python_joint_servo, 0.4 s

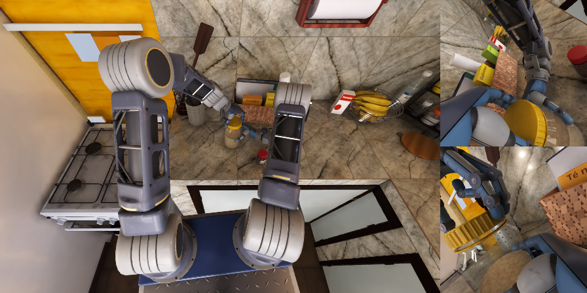R joints 21 68 -6 99 -86 -87 96, 684 -130 77, -17 97 -18, 99 17 1, 79, tips 13 -10 103, 17 83 106, 3 80 106, -11 81 103. L joints -2 39 24 104 41 20 -87, 678 -132 161, 0 0 -100, -36 93 0, 65, tips 12 0 106, 21 -76 105, 5 -78 105, -9 -36 47. Torso joints 681. Camera 135 -8 742, 58 -6 -81, -11 -99 0
right.servo_j([0.370, 1.191, -0.101, 1.731, -1.508, -1.512, 1.682])
right.gripper.move(0.079)
right.move_thumb(0.013, -0.010, 0.103)
right.move_index(0.017, 0.083, 0.106)
right.move_middle(0.003, 0.080, 0.106)
right.move_ring(-0.011, 0.081, 0.103)
left.servo_j([-0.039, 0.674, 0.423, 1.809, 0.712, 0.344, -1.514])
left.gripper.move(0.065)
left.move_thumb(0.012, 0.000, 0.106)
left.move_index(0.021, -0.076, 0.105)
left.move_middle(0.005, -0.078, 0.105)
left.move_ring(-0.009, -0.036, 0.047)
torso.move(0.681)

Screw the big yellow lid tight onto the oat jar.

right.servo_j([0.366, 1.189, -0.102, 1.733, -1.508, -1.508, 1.686])
right.gripper.move(0.064)
right.move_thumb(0.012, 0.021, 0.104)
right.move_index(0.017, 0.061, 0.109)
right.move_middle(0.003, 0.062, 0.104)
right.move_ring(-0.010, 0.073, 0.103)
left.servo_j([-0.039, 0.828, 0.439, 1.502, 0.426, 0.876, -1.807])
left.gripper.move(0.050)
left.move_thumb(0.015, -0.044, 0.101)
left.move_index(0.018, -0.053, 0.103)
left.move_middle(0.005, -0.055, 0.101)
